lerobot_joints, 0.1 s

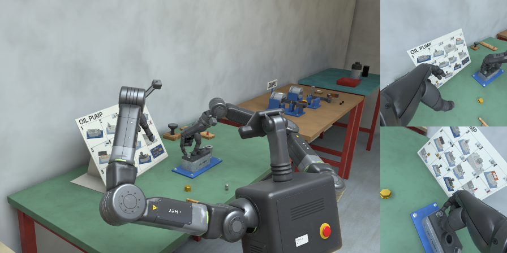R joints 128 16 -79 79 98 -72 10, 596 54 89, 0 0 -100, 56 83 0, 9, tips 15 29 124, 15 65 125, 6 42 71, -10 41 64, -21 39 58. L joints 3 109 69 96 115 -89 52, 457 331 260, 8 -50 -86, -99 -17 1, 70, tips 15 -4 125, 24 -89 126, 6 -89 126, -10 -40 66, -22 -39 60. Torso joints 78. Base. Camera -636 844 714, 80 -51 -33, -52 -85 5
{"right_j1.pos": 128.2, "right_j2.pos": 16.3, "right_j3.pos": -79.5, "right_j4.pos": 78.7, "right_j5.pos": 97.6, "right_j6.pos": -71.5, "right_j7.pos": 10.0, "right_grip.pos": 10, "right_thumb_x.pos": 14.7, "right_thumb_y.pos": 28.9, "right_thumb_z.pos": 124.5, "right_index_x.pos": 15.4, "right_index_y.pos": 64.8, "right_index_z.pos": 125.5, "right_middle_x.pos": 6.3, "right_middle_y.pos": 41.7, "right_middle_z.pos": 70.6, "right_ring_x.pos": -9.6, "right_ring_y.pos": 40.6, "right_ring_z.pos": 63.8, "right_little_x.pos": -21.3, "right_little_y.pos": 39.2, "right_little_z.pos": 57.9, "left_j1.pos": 3.3, "left_j2.pos": 109.1, "left_j3.pos": 69.3, "left_j4.pos": 96.3, "left_j5.pos": 115.5, "left_j6.pos": -88.8, "left_j7.pos": 51.9, "left_grip.pos": 73, "left_thumb_x.pos": 14.7, "left_thumb_y.pos": -4.3, "left_thumb_z.pos": 124.7, "left_index_x.pos": 23.9, "left_index_y.pos": -89.3, "left_index_z.pos": 125.5, "left_middle_x.pos": 6.3, "left_middle_y.pos": -89.4, "left_middle_z.pos": 125.6, "left_ring_x.pos": -10.2, "left_ring_y.pos": -40.4, "left_ring_z.pos": 66.3, "left_little_x.pos": -21.6, "left_little_y.pos": -38.6, "left_little_z.pos": 59.6, "t1.pos": 77.6, "forward.pos": 0.0, "left.pos": 0.0, "turn_left.pos": 0.0}

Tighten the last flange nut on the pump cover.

{"right_j1.pos": 123.4, "right_j2.pos": 12.5, "right_j3.pos": -73.6, "right_j4.pos": 66.7, "right_j5.pos": 109.2, "right_j6.pos": -78.4, "right_j7.pos": -23.3, "right_grip.pos": 10, "right_thumb_x.pos": 15.3, "right_thumb_y.pos": 29.1, "right_thumb_z.pos": 124.5, "right_index_x.pos": 15.3, "right_index_y.pos": 64.6, "right_index_z.pos": 125.4, "right_middle_x.pos": 6.8, "right_middle_y.pos": 42.0, "right_middle_z.pos": 72.8, "right_ring_x.pos": -9.6, "right_ring_y.pos": 40.6, "right_ring_z.pos": 65.8, "right_little_x.pos": -21.2, "right_little_y.pos": 39.4, "right_little_z.pos": 59.4, "left_j1.pos": 3.1, "left_j2.pos": 109.0, "left_j3.pos": 69.2, "left_j4.pos": 96.5, "left_j5.pos": 115.4, "left_j6.pos": -88.7, "left_j7.pos": 51.8, "left_grip.pos": 73, "left_thumb_x.pos": 14.9, "left_thumb_y.pos": -3.6, "left_thumb_z.pos": 124.6, "left_index_x.pos": 23.9, "left_index_y.pos": -89.1, "left_index_z.pos": 125.5, "left_middle_x.pos": 6.2, "left_middle_y.pos": -89.3, "left_middle_z.pos": 125.6, "left_ring_x.pos": -10.3, "left_ring_y.pos": -40.6, "left_ring_z.pos": 66.0, "left_little_x.pos": -21.1, "left_little_y.pos": -39.1, "left_little_z.pos": 59.3, "t1.pos": 78.6, "forward.pos": -0.1, "left.pos": 0.0, "turn_left.pos": 0.0}
